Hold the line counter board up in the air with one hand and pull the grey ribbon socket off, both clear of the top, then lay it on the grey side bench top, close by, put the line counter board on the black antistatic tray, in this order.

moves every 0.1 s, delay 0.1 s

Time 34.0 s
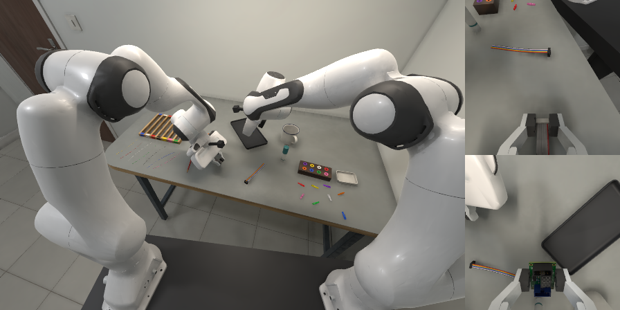C547 R521648431474596508536501593029e582553329 L489670395565565461449500414016e433545341

R508526531496501489500 L509512494
R505530528497500490500 L505508497
R502532525498500492500 L502505498
R499532521499500495500 L501502499
R497529518500500497500 L500501500500500500520
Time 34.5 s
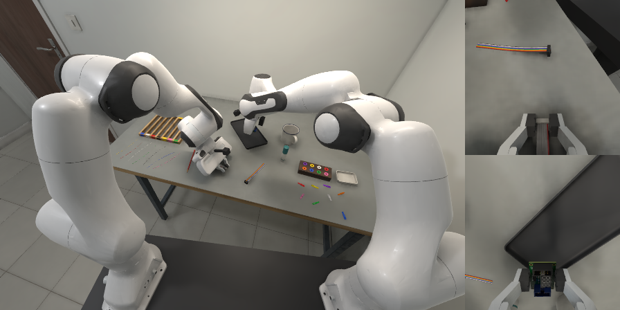C547 R526663448494600502537501593029e575573343 L493676392564566461448500415016e436548344

R497522512 L500501500
R497514507
R498506503
hold
hold
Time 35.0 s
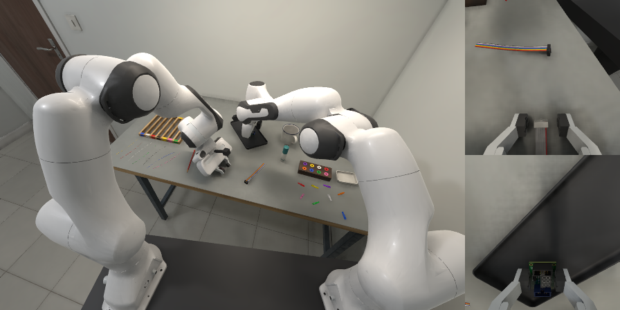C547 R525673454497600502537500593029e572586348 L493677392564566461448500415036e436548344

hold
hold
R500501500 L500496500
R500503500 L499492501
R500506500 L496485503
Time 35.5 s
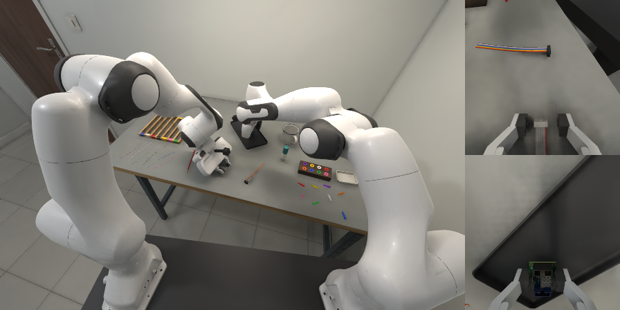C547 R525674454496600502537500593029e572586348 L493676392564566461448500415036e436548344

R500508500 L494479504499500499500
R500508500 L490472506499501498500
R500507500 L486468509498501498500
R500506499 L482465512498500497500
R500504500 L481464512498500496500
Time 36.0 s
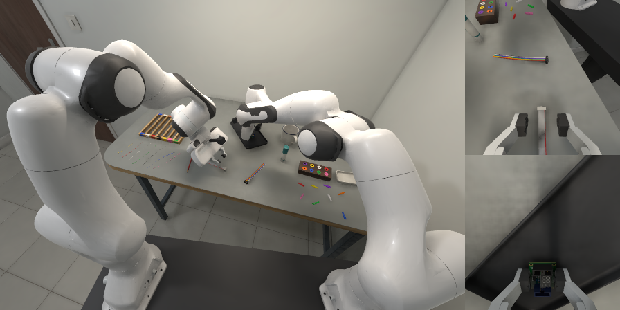C547 R525678454496600502537500593029e572588348 L488661395566563459447500415036e432543338

R500502500 L482465511497500496500
R500501500 L483468511497500497500
L488476508498501498500
R500500500500500500515 L492485505499501498500
L497494502
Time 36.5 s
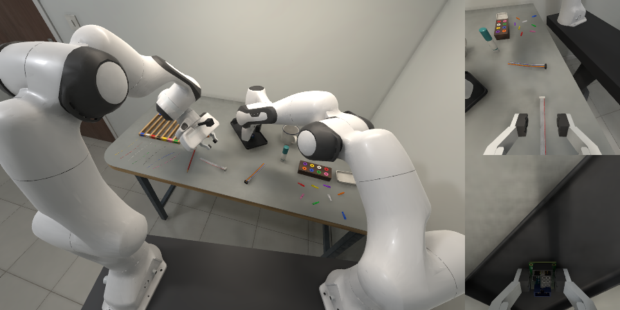C547 R525678454496600502537500593029e572588349 L479645401569558457447500415036e426539332

hold
hold
L500500500
R500500500
hold
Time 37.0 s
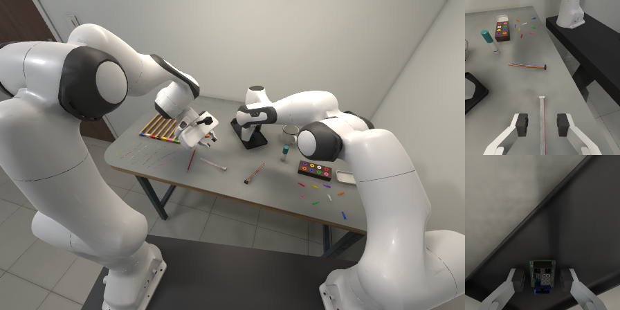C547 R525678454496600502537500593044e572588349 L479644401569558457447500415036e425539332

hold
R500496500
R500489500501500501500
R501478498505500502500
R502471494510500504500
R503465489517500507500
R506463486522500509500
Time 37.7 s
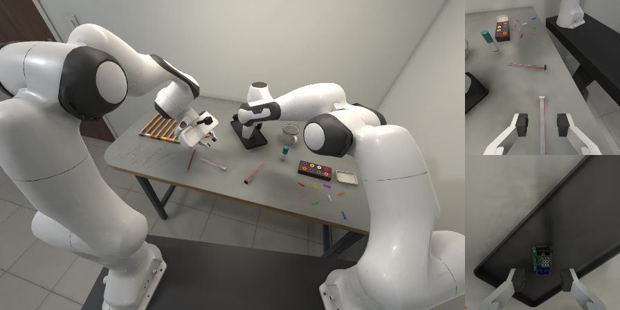C547 R525670452493599510537493593044e574578345 L479644401569557457447500415036e425539332

R508462485524500510500
R507464484523500510500
R505473487518500507500
R503483492512500505500
R500493497
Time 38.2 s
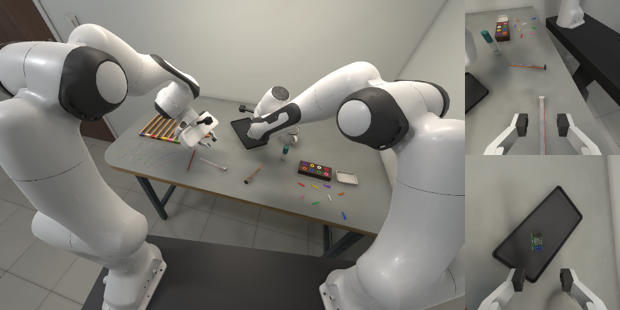C547 R529650445477584550541462583044e580555331 L479644401569558457447500415036e425539332

R500499500501500501500
hold
R500502500
hold
hold
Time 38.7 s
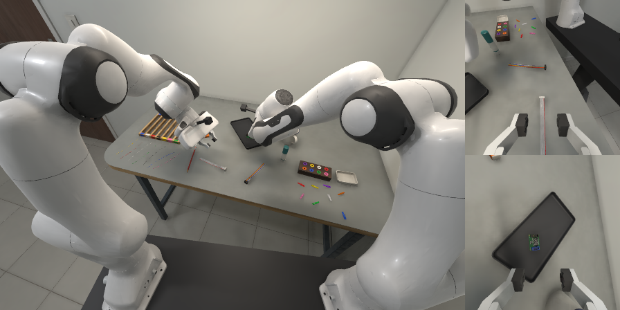C547 R529648444475581554542459581044e581554329 L479644401569558457447500415036e425539332

hold
hold
hold
hold
hold
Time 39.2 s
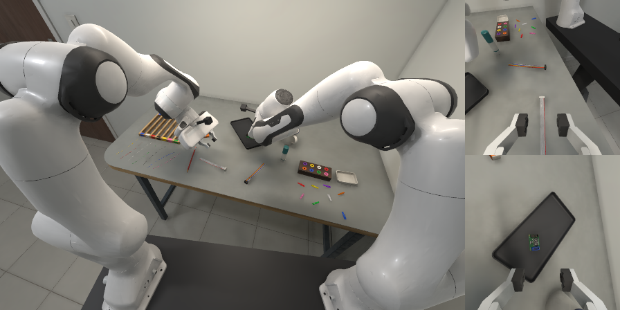C547 R529648444475581554542459581044e581554329 L479644401569558457447500415036e425539332

hold
